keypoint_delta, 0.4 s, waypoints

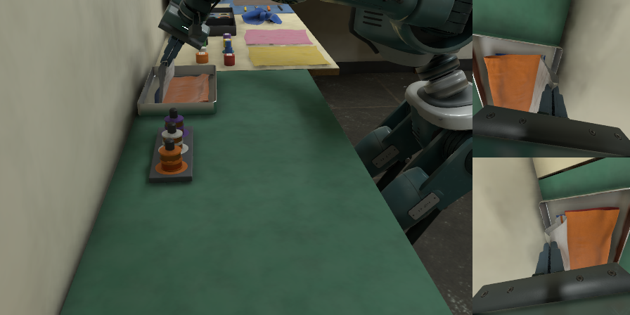R -183 323 1390, -50 84 -20, 85 52 4, 2. L -176 323 1187, -52 84 15, -85 -52 -5, 2. Base. Camera 449, -1 45 89, 100 1 0

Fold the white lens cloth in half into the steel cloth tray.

R529524501502501500494496500 L528524502504502499497497499 B500500500
